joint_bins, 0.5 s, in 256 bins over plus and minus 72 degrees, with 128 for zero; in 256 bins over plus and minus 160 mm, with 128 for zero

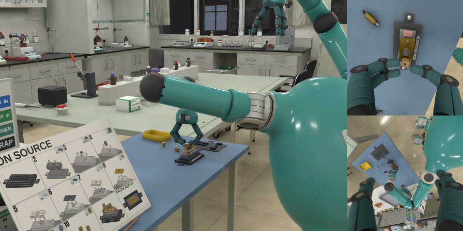R joints 163 35 -51 68 132 -115 -91, 283 64 507, -3 26 -97, -99 -14 -1, 126, tips 0 -75 146, 12 74 147, -12 74 147. L joints 91 108 -62 131 -78 80 -90, 379 343 70, 0 0 -100, -73 -68 0, 18, tips 0 18 129, 12 -17 131, -12 -16 130. Torso joints 369. Base. Camera -1019 911 567, 91 -33 -24, -35 -94 -1

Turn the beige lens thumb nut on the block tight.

128 128 128 128 128 128 128 255 128 128 128 128 128 128 128 128 128 124 126 133 129 128 129 234 37 128 128 128 128 128 128 128 128 128 128 128 128 128
